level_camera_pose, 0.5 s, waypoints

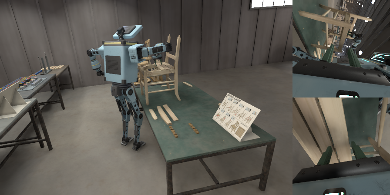R 127 472 2355, 15 99 3, -97 15 -18, 60. L -504 572 2500, 99 0 -15, 0 -100 0, 44. Base. Camera 1517, -3 36 93, 100 8 0
R532618839515599503403515482060 L374643875599500485500400500044 B500500500

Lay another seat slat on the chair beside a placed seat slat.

R532612839
